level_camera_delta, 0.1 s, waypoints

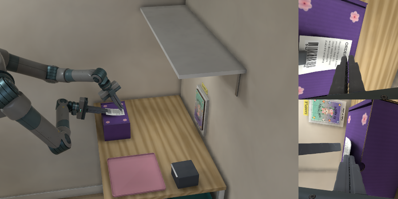R -265 1208 1891, 95 26 18, -25 97 -5, 0. L -170 1191 1904, 44 89 8, 76 -42 49, 4. Base. Camera 2200, 0 51 86, 100 0 0

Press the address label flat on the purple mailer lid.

R500500500500500500501 L505520500500502500503 B499500500
